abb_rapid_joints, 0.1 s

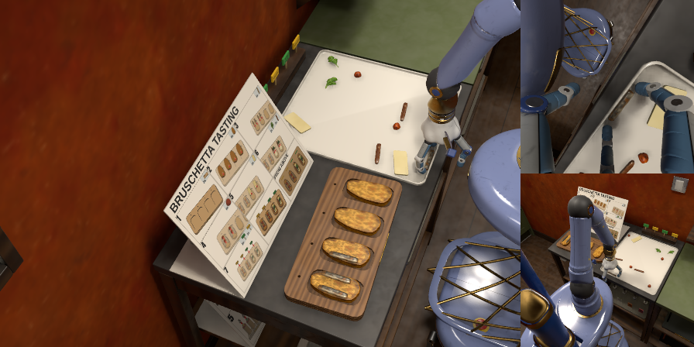R joints -26 20 -22 144 17 25 -12, 309 25 26, -10 -1 -99, 99 1 -10, 89, tips 0 -53 147, 46 26 147, -45 26 147. Torso joints 505. Base. Camera 186 1116 1309, 31 -54 -78, -90 -43 -7
MoveAbsJ [-25.7,19.9,-21.5,143.6,17.3,24.7,-11.6], vmax, fine, tool0;
g_MoveTo 89.3;
Set_thumb [0.0,-52.6,146.5];
Set_index [46.2,26.5,146.7];
Set_middle [-45.1,26.0,146.8];
Set_torso [504.9];
Set_base [0.0,0.0,0.0];

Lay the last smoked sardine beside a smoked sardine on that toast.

MoveAbsJ [-25.0,20.7,-20.8,143.6,18.2,23.8,-12.3], vmax, fine, tool0;
g_MoveTo 89.5;
Set_thumb [0.0,-52.0,146.5];
Set_index [46.6,26.4,146.8];
Set_middle [-45.2,26.0,147.0];
